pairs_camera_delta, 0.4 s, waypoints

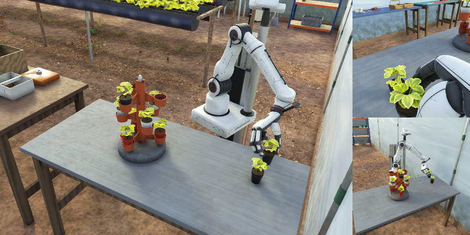R 435 161 1394, 9 99 -7, -98 7 -20, 50, tips 21 30 176, 34 101 178, 9 101 178, -14 58 81, -31 58 73. Base. Camera 967, 4 -85 -53

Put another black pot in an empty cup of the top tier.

position x=-70 y=-72 z=-14 rotation rx=-0.2 ry=+6.7 rz=+4.0 grip=-15 thumb thumb_x=+1 thumb_y=+8 thumb_z=-2 index index_x=-1 index_y=-4 index_z=-1 middle middle_x=+0 middle_y=-4 middle_z=-1 ring ring_x=-1 ring_y=+3 ring_z=-2 little little_x=+0 little_y=+0 little_z=-1 | base forward=+0 left=+0 turn_left=+0.0
